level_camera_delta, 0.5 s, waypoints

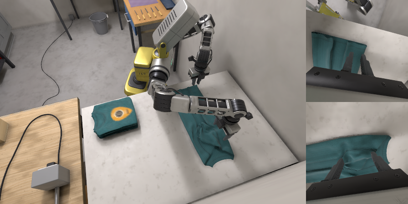R 317 769 342, 0 100 0, 33 0 -94, 80. L 244 785 671, 0 100 0, 95 1 30, 22. Base. Camera 856, -2 83 56, 100 3 0

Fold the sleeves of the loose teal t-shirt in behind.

R486490496501499500501 L491493497501501499500 B500500500
